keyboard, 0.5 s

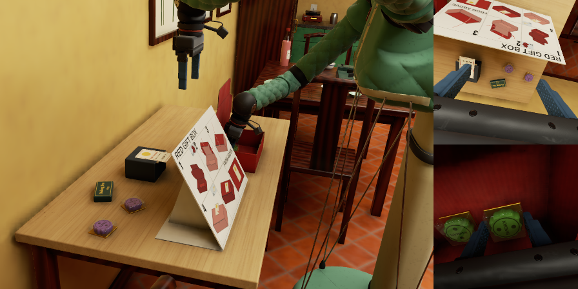R 89 663 1481, -20 98 5, -22 0 -97, 57. L -59 288 1118, 0 100 0, -22 0 -98, 110. Base. Camera 696, 2 39 92, 100 -6 0

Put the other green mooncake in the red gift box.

R> a2 f7 w1 z17
